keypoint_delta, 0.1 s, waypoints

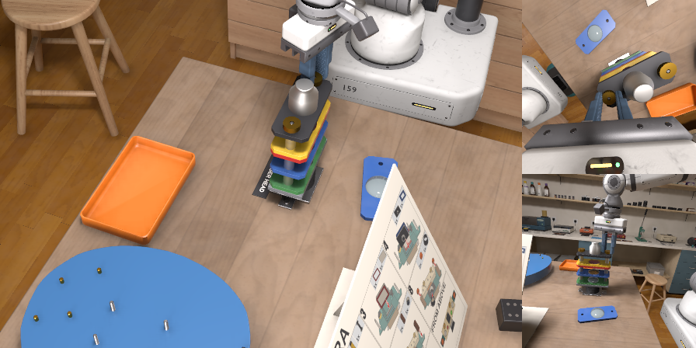R 94 814 885, 1 100 0, -68 0 -73, 23. Camera 1011, 1 76 64, 100 -2 0

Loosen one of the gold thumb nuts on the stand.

R500503501476499487523499512
